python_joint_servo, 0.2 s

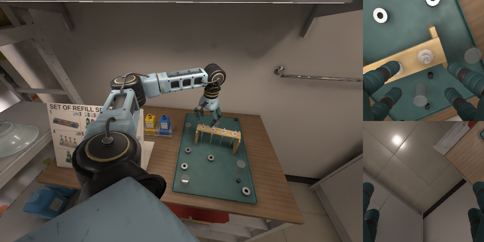R joints 124 31 -109 72 -63 98 128, 536 -189 354, 0 0 -100, 0 100 0, 112, tips 19 -66 131, 19 66 131, -19 66 131, -19 -66 131. L joints 77 71 -75 93 -94 93 127, 480 398 160, 0 0 -100, -27 96 0, 54, tips 18 35 131, 19 -35 131, -19 -35 131, -19 35 131. Torso joints 721. Base. Head 55 43. Camera 102 69 607, 42 60 -68, 82 -58 0
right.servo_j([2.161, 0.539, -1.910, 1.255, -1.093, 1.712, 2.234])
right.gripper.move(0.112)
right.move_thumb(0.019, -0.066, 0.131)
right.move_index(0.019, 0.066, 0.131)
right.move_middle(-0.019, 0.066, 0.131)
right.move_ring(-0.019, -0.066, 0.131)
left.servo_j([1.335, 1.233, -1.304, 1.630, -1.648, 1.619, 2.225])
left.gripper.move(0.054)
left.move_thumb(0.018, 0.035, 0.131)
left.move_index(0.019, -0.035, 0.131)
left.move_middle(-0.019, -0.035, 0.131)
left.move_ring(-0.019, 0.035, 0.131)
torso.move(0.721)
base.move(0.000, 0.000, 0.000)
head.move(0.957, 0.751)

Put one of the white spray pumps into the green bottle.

left.servo_j([1.306, 1.243, -1.313, 1.630, -1.654, 1.575, 2.215])
left.gripper.move(0.031)
left.move_thumb(0.018, 0.023, 0.131)
left.move_index(0.019, -0.023, 0.131)
left.move_middle(-0.019, -0.023, 0.131)
left.move_ring(-0.019, 0.023, 0.131)
